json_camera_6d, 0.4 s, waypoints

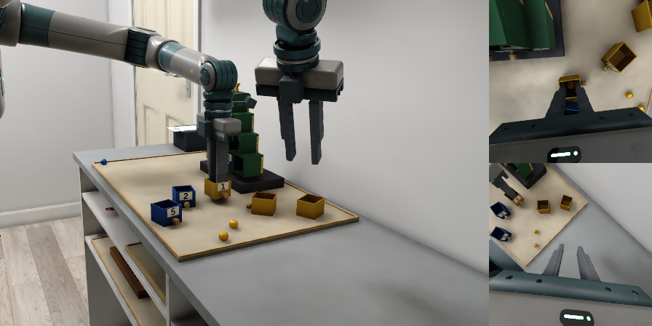R 102 -16 786, 13 81 58, 91 14 -39, 34. L -66 50 1111, -3 96 27, 57 24 -79, 23. Base. Camera 395, 3 -96 -26
{"right": {"position": [0.102, -0.016, 0.786], "rotation": [0.398, -0.572, 0.717, 0.909, 0.139, -0.393], "gripper": 0.034}, "left": {"position": [-0.066, 0.050, 1.111], "rotation": [0.820, -0.131, 0.557, 0.572, 0.236, -0.786], "gripper": 0.023}, "base": [0.000, 0.000, 0.000]}

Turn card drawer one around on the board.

{"right": {"position": [0.102, -0.016, 0.786], "rotation": [0.398, -0.572, 0.717, 0.909, 0.138, -0.394], "gripper": 0.034}, "left": {"position": [-0.098, 0.037, 1.148], "rotation": [1.000, 0.025, 0.015, 0.008, 0.267, -0.964], "gripper": 0.026}, "base": [0.000, 0.000, 0.000]}
